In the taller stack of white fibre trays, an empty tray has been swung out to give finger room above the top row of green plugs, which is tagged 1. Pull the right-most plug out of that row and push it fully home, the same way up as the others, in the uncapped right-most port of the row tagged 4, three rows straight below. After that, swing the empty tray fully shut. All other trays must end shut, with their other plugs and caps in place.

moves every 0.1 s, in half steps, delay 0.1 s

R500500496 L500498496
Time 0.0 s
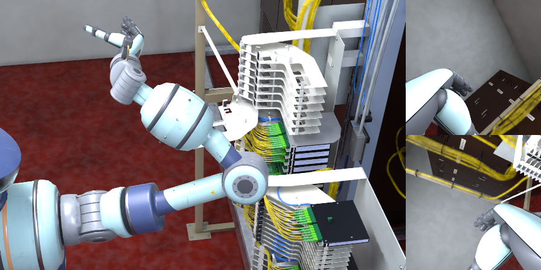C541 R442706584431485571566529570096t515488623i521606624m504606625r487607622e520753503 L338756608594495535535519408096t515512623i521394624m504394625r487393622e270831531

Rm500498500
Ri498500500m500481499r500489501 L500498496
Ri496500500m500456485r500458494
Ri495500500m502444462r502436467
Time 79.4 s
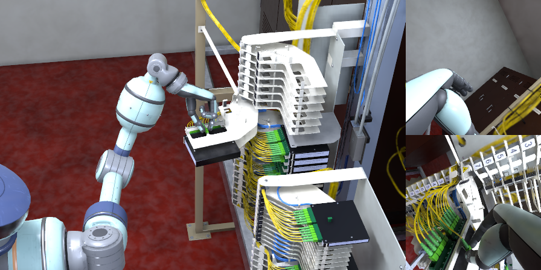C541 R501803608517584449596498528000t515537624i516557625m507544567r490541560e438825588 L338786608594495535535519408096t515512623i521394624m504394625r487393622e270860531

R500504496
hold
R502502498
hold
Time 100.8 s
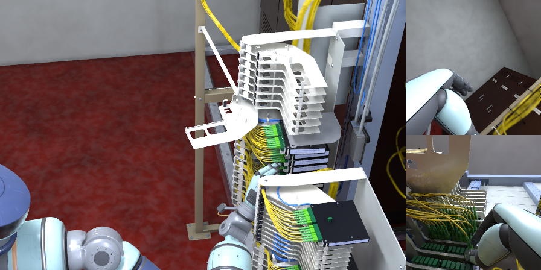C541 R552831598572491568499401488000t516537624i516556624m507545562r490543556e505864484 L338786608594495535535519408096t515512623i521394624m504394625r487393622e270860531

R504498498t501511496i502490496
Rt500514495i502488495
R504498498t501516494i503486494
Rt501518493i503484493
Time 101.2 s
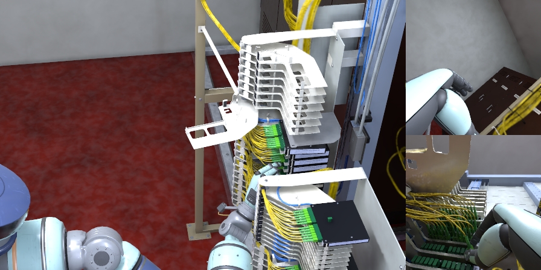C541 R552831598572491568499401488000t516537624i517555624m507545562r490543556e505864484 L338786608594495535535519408096t515512623i521394624m504394625r487393622e270860531

Rt501520492i503482492
R504498498t501521492i502481492
hold
hold
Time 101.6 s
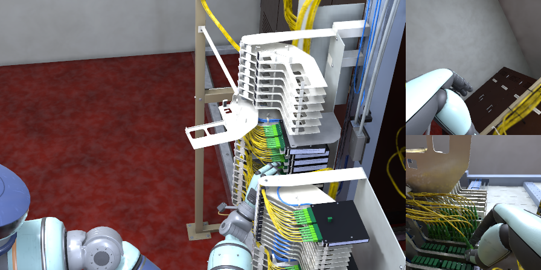C541 R552831598572491568499401488000t516538624i522555625m507545562r490543556e505864484 L338786608594495535535519408096t515512623i521394624m504394625r487393622e270860531

R504498496
Rt503520492i496481491
R506498496
Rt506519492i497480490
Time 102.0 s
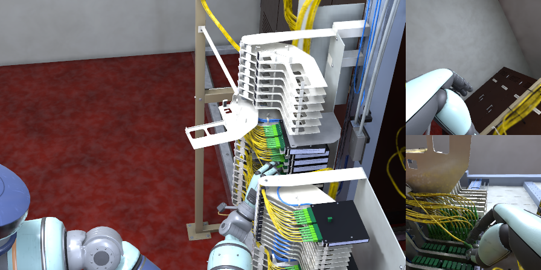C541 R552831598572491569499401488000t514539623i520556625m507545562r490543556e505864484 L337786608594495535535519408096t515512623i521394624m504394625r487393622e270860531

hold
Ri502480491
hold
hold
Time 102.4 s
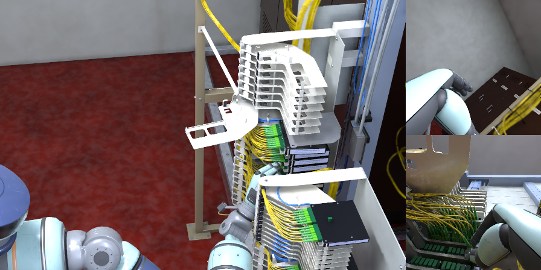C541 R552830598572491568499401488000t516538624i516556625m507545562r490543556e505864484 L337786608594495535535519408096t515512623i521394624m504394625r487393622e270860531

R502502496
R500502496
R496504496
R494502496t502517493i503484493
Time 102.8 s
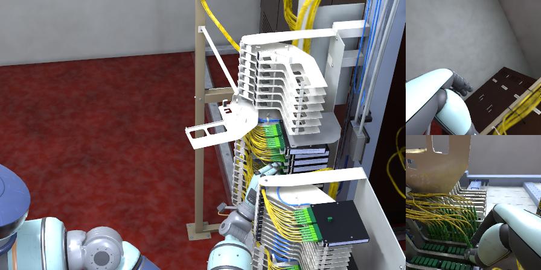C541 R552831598572491568499401488000t517538624i516556625m507545562r490543556e504864484 L338786608594495535535519408096t515512623i521394624m504394625r487393622e270860531

R494500496t501510496i502490496
Rt500508497i501492497
R500500498
hold
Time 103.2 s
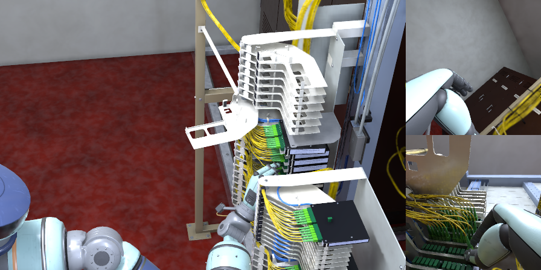C541 R551831597572491568499401488000t516537624i516556625m507545562r490543556e504865484 L338786608594495535535519408096t515512623i521394624m504394625r487393622e270860531

Ri501492497
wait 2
R504498498
R506498500
R504498500
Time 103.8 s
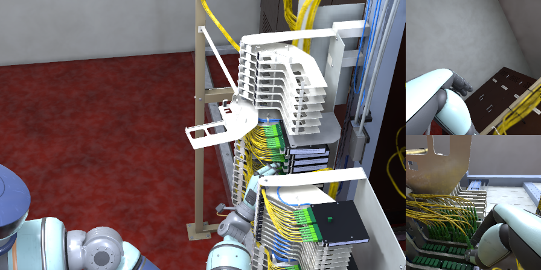C541 R552831598572491568499401488000t516537624i516556625m507545562r490543556e505864484 L338786608594495535535519408096t515512623i521394624m504394625r487393622e270860531

R502498498
hold
hold
R502498498
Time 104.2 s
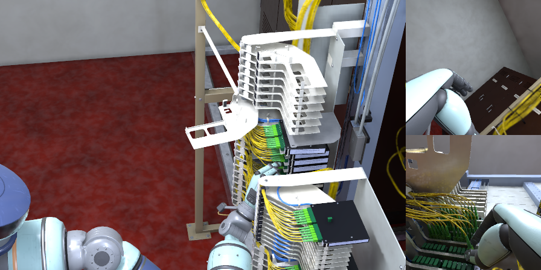C541 R552831598572491568499401488000t516537624i516556625m507545562r490543556e505864485 L338786608594495535535519408096t515512623i521394624m504394625r487393622e270860531

R504498498
hold
R504498498
hold
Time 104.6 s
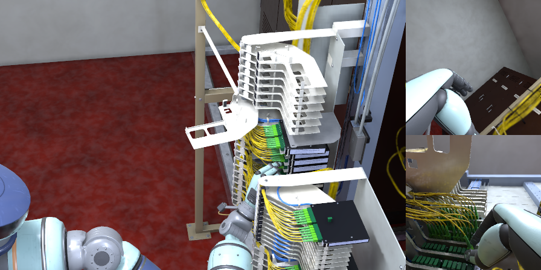C541 R552831598572491568499401488000t516537624i516556625m507545562r490543556e505864485 L338786608594495535535519408096t515512623i521394624m504394625r487393622e270860531

R504496496t500510497i501491497
Rt500513496i502489496
Rt500515495i502487495
Rt501518494i503485494
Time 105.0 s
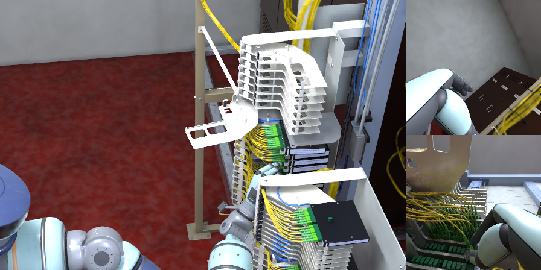C541 R553831598572491568499401488000t516536624i516555624m507545562r490543556e505864485 L338786608594495535535519408096t515512623i521394624m504394625r487393622e270860531

R504498496t501520493i503483493
R504498494t501522491i503481491
hold
hold
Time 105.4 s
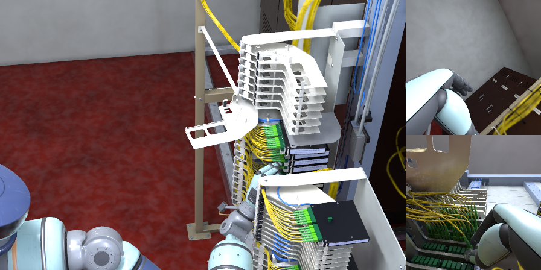C541 R553831598572491568499401488000t516537624i520555625m507545562r490543556e505864484 L338786608594495535535519408096t515512623i521394624m504394625r487393622e270860531

R502496496i498482491
hold
hold
Rt504521492
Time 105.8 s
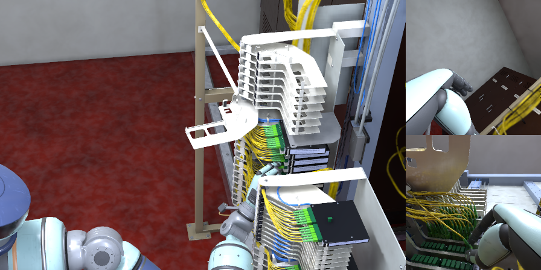C541 R553831598572491569499401488000t514537624i519554624m507545562r490543556e505864484 L338786608594495535535519408096t515512623i521394624m504394625r487393622e270860531

hold
hold
hold
R500496496500500502500t505521492
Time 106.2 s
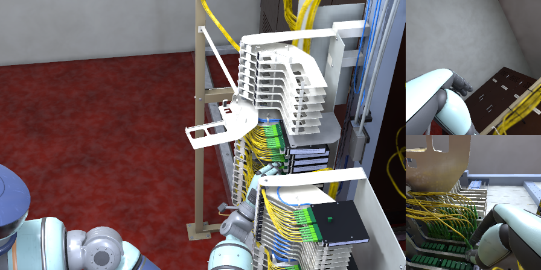C541 R553831598572491569499401488000t514537624i518554624m507545562r490543556e505864484 L338786608594495535535519408096t515512623i521394624m504394625r487393622e270860531

R498496496500500504500
R496496498501500508500t506522491
R496498498499500510500
R496498498499500508500t506519493i501486494
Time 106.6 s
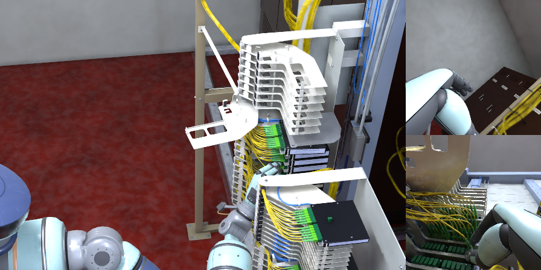C541 R552831598573494568504401488000t515537624i518554624m507545562r490543556e504865484 L338786608594495535535519408096t515512623i521394624m504394625r487393622e270860531

Rt505517494i500487495
Rt504510497i499494498
Rt503509497
R500500498
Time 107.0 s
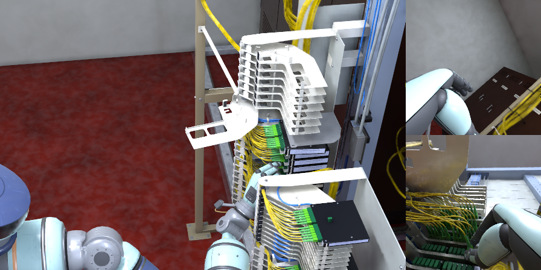C541 R552831598573496568506401488000t517537624i516556625m507545562r490543556e503866484 L338786608594495535535519408096t515512623i521394624m504394625r487393622e270860531

Ri501492497
hold
Rt500508498
R504500496e509494517
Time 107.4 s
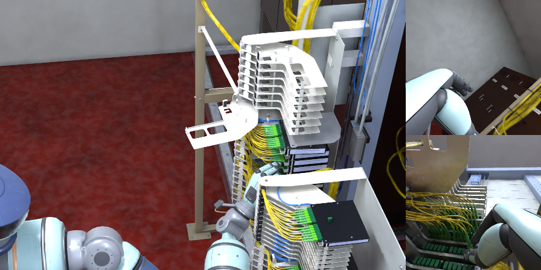C541 R552831598573496568506401488000t518537624i516557625m507545562r490543556e503866484 L338786608594495535535519408096t515512623i521394624m504394625r487393622e270860531

hold
R504500496500500498500
R502500494500500496500
R502500494500500496500
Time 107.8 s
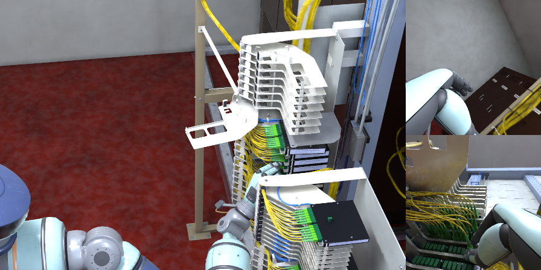C541 R552831598573495569505401489000t517537624i516556625m507545562r490543556e504865484 L338786608594495535535519408096t515512623i521394624m504394625r487393622e270860531

R502500494500500496500
R500498494502500494500
Rt499509497
R500498496500500498500
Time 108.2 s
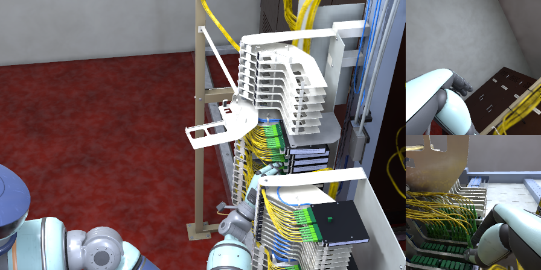C541 R553831597572492568501401488000t517537624i516556625m507545562r490543556e505864484 L338786608594495535535519408096t515512623i521394624m504394625r487393622e270860531

hold
hold
hold
R500498494
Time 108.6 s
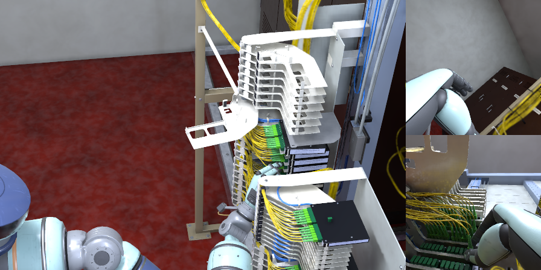C541 R552831597572492569500401488000t516537624i516556625m507545562r490543556e505864484 L338786608594495535535519408096t515512623i521394624m504394625r487393622e270860531

R501498492
hold
R500498494494500498500t499511496i502489496
R500498496486500495500t499514495i502487495
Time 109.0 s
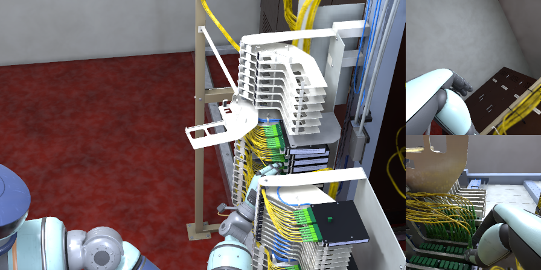C541 R552831597572492569500401489000t516537624i516556625m507545562r490543556e505864483 L338786608594495535535519408096t515512623i521394624m504394625r487393622e270860531

R500498498482500493500t500516494i503485494
R500496500482500493500t500518493i503483492
R502496498490502495500t501520492i504481491
Rt501513496i502487495
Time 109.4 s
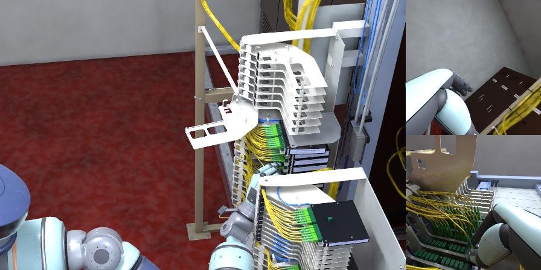C541 R552831598572498569496400501000t514538624i516556624m507545562r490543556e506861480 L337787609594495535535519408096t515512623i521394624m504394625r487393622e270860531

R504498494500500500500t502508497i502492497
Rt502510497i502491497
R502498494t501509497i501492497
R500498494
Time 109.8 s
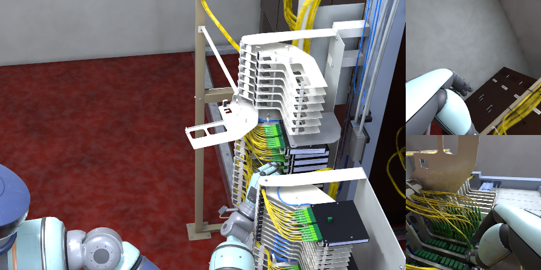C541 R552831598572498569495400501000t514537624i517556625m507545562r490543556e506861480 L338786608594495535535519408096t515512623i521394624m504394625r487393622e270860531

R498500494502500500500
R498500496508500501500t502509497
R500502500514500503500
hold
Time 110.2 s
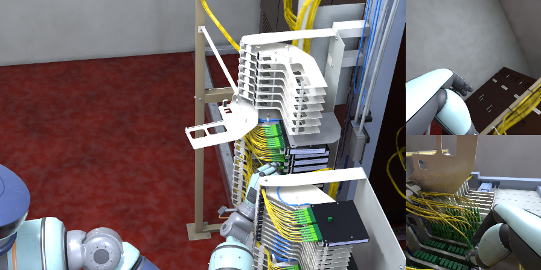C541 R552830597572495569496400497000t514537624i516556625m507545562r490543556e505863482 L338786608594495535535519408096t515512623i521394624m504394625r487393622e270860531

hold
R498498498502500500500
hold
hold
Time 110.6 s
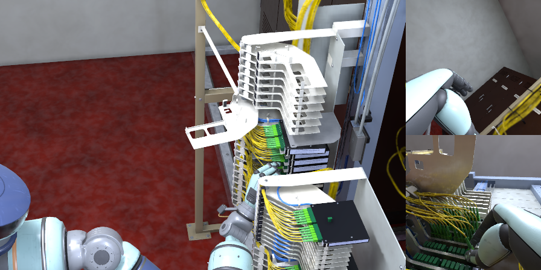C541 R551830598572493569496400494000t514537624i516556625m507545562r490543556e505863482 L338786608594495535535519408096t515512623i521394624m504394625r487393622e270860531

hold
hold
R500498498503500508500
R500498498505500518500e498510524
R500500500506500523500
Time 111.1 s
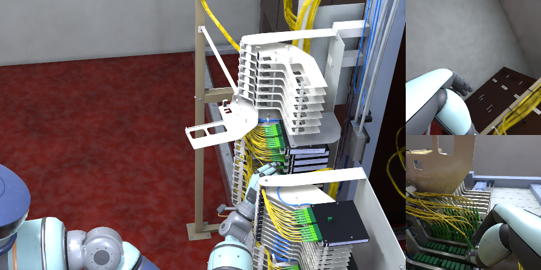C541 R552831598573495569501400492000t514537624i516556625m507545562r490543556e504864483 L338786608594495535535519408096t515512623i521394624m504394625r487393622e270860531

R502500500507500521500
R500500498505500512500
hold
hold
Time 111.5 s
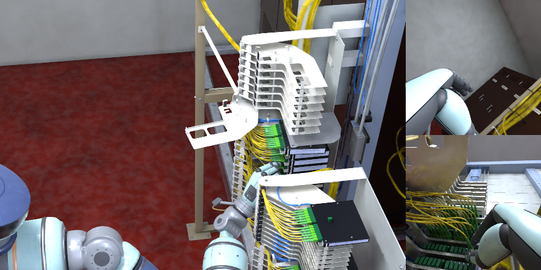C541 R552831598573501569513401489000t514537624i516556625m507545562r490543556e503866484 L338786608594495535535519408096t515512623i521394624m504394625r487393622e270860531

hold
R502498496
hold
R502498496
R502496496
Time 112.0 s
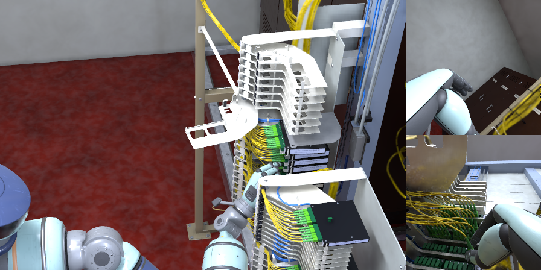C541 R552831598573501569513401489000t514537624i516556625m507545562r490543556e503866484 L338786608594495535535519408096t515512623i521394624m504394625r487393622e270860531

R502496498
hold
R502498498
hold
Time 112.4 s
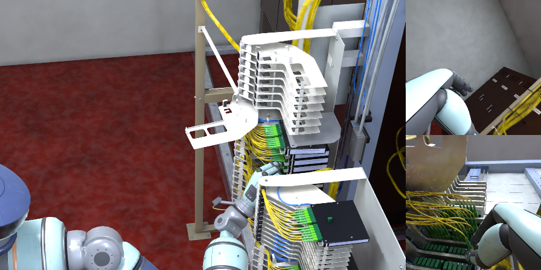C541 R552830598573501569512401489000t514537624i516556625m507545562r490543556e503866484 L338786608594495535535519408096t515512623i521394624m504394625r487393622e270860531

R502498498
hold
hold
R504500496t502511496
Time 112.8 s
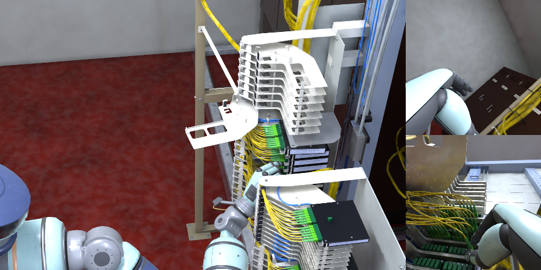C541 R552830598573501569512401489000t515537624i516556624m507545562r490543556e503866484 L338786608594495535535519408096t515512623i521394624m504394625r487393622e270860531

Rt503513495i502489496
R504500496t502510497i501492497
Rt501509497
R502500496
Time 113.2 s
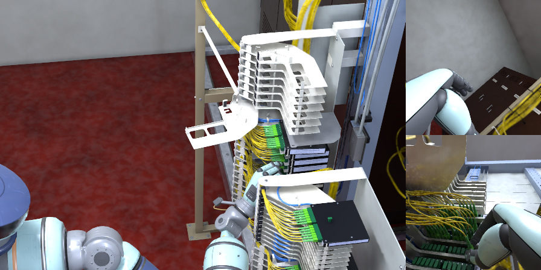C541 R553830598573501569512401489000t515537624i516556625m507545562r490543556e503866484 L338786608594495535535519408096t515512623i521394624m504394625r487393622e270860531

Rt501511496i502490496
Rt501514495i502488495
Rt501513496i502489496
R500500498t501509498i501493498
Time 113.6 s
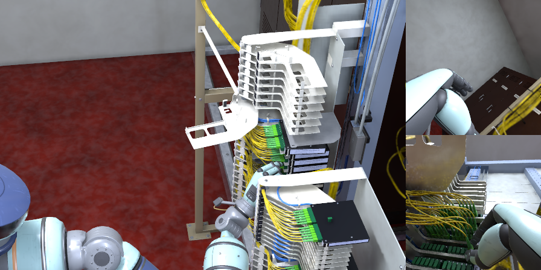C541 R553830598573501569512401489000t515537624i516556624m507545562r490543556e503866484 L338786608594495535535519408096t515512623i521394624m504394625r487393622e270860531

R498500498t501510497i501491497
Rt501509497i501492497
R500500500
hold
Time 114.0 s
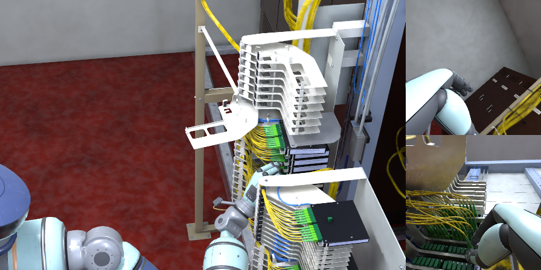C541 R552831598573501568513401489000t515537624i516556625m507545562r490543556e503866485 L338786608594495535535519408096t515512623i521394624m504394625r487393622e270860531

hold
hold
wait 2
R500500500
hold
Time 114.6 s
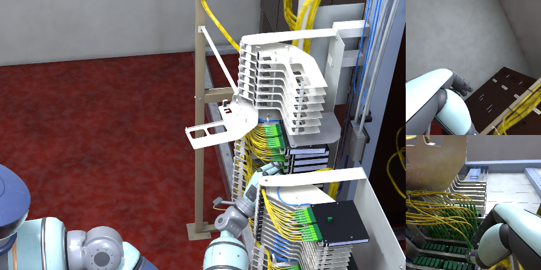C541 R552831598573501569512401489000t514537624i516556625m507545562r490543556e503866485 L338786608594495535535519408096t515512623i521394624m504394625r487393622e270860531

hold
hold
R500500496
hold
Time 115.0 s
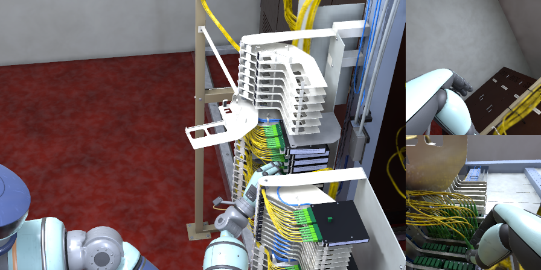C541 R552831598573501569512401489000t514537624i516556625m507545562r490543556e503866485 L338786608594495535535519408096t515512623i521394624m504394625r487393622e270860531

R500498494
R501498492
hold
R500500494
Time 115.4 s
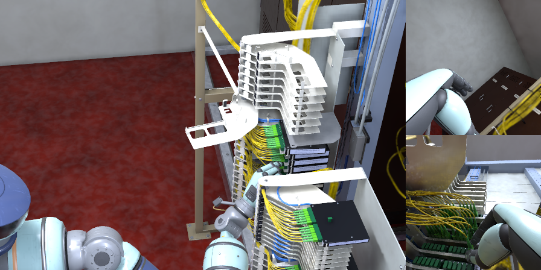C541 R552831598573501569512401489000t514537624i516556625m507545562r490543556e503866484 L338786608594495535535519408096t515512623i521394624m504394625r487393622e270860531

hold
hold
R500498498
R498498500
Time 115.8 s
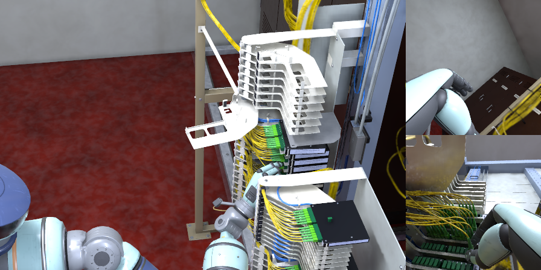C541 R552831597573501569512401489000t514537624i516556625m507545562r490543556e503866484 L338786608594495535535519408096t515512623i521394624m504394625r487393622e270860531

hold
hold
hold
R502498496t502507498i501494498
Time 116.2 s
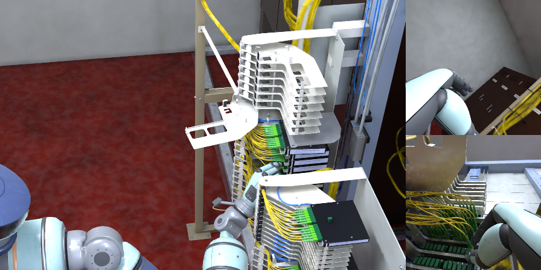C541 R552831598573501569512401489000t514537624i516556625m507545562r490543556e503866484 L338786608594495535535519408096t515512623i521394624m504394625r487393622e270860531

Rt503506498i501495498m499500501
R502500496t502505499i501496499r500500501
R502500494500502500500t501504499m500499502r500499502
Ri500496499m500499502
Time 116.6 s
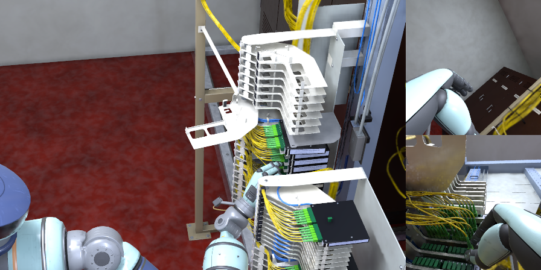C541 R552831598573501568512401489000t516537624i516557625m506545563r490543556e503866484 L338786608594495535535519408096t515512623i521394624m504394625r487393622e270860531

R500500494t500503499i500496499m500499503r500499502
R500500496500502502500i500497499r500499502
Rm500500502
Rm500500502r500500502
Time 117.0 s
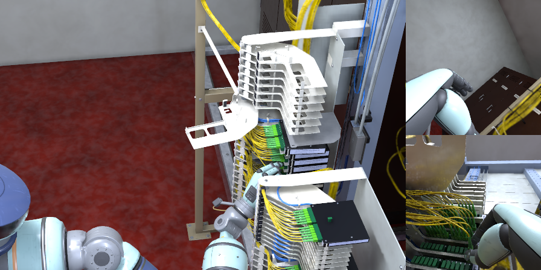C541 R552831597574502567513401489000t516537624i516557625m506544566r490541559e502867484 L338786608594495535535519408096t515512623i521394624m504394625r487393622e270860531

hold
hold
R502498494
hold
R500500494
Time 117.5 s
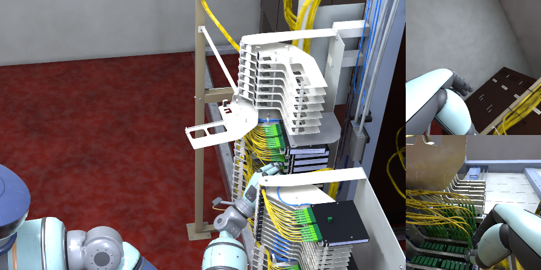C541 R553831597574502567513401489000t516537624i516557625m506544568r490542560e502867484 L338786608594495535535519408096t515512623i521394624m504394625r487393622e270860531

hold
hold
Rt500505499i501495499
Rt500509497i502491497m500500499r500500499
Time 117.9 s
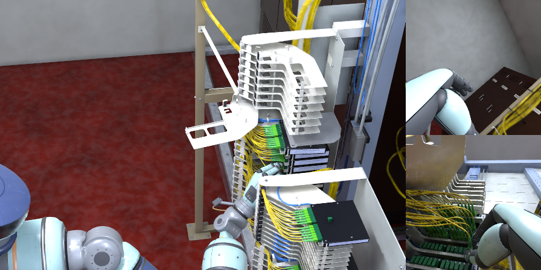C541 R552831597574502567513401489000t516537624i516557625m506544568r490542560e502867484 L338786608594495535535519408096t515512623i521394624m504394625r487393622e270860531

Rm500500497r500501497
R500498498t499506498i500493498
R500498500i500494498
Rm500501498r500500499
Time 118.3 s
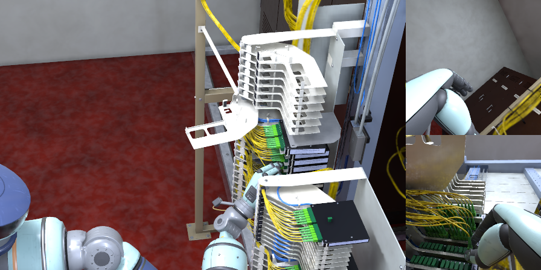C541 R552831597574502567513401489000t515537624i516557625m506544565r490543558e502867484 L338786608594495535535519408096t515512623i521394624m504394625r487393622e270860531

R500500498
hold
hold
Rt501508497i502492497
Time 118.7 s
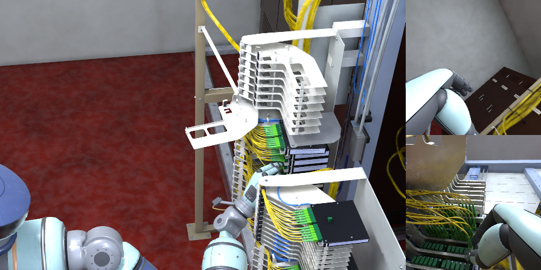C541 R552831597574502567513401489000t515537624i516556625m506545564r490543557e502867484 L338786608594495535535519408096t515512623i521394624m504394625r487393622e270860531

Rt501511497i502489496
R498498498500498500500t501512496r500501499
R498498498500496500500m500500499
R500498496502492500500e511490509
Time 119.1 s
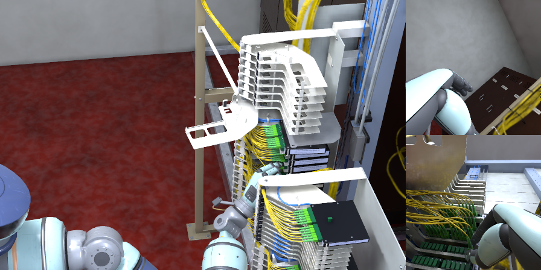C541 R552831597573502568513401489000t514537624i516556625m506545564r490543556e502867484 L338786608594495535535519408096t515512623i521394624m504394625r487393622e270860531

R500500496502492500500i502489496
hold
R500500498500498500500
hold
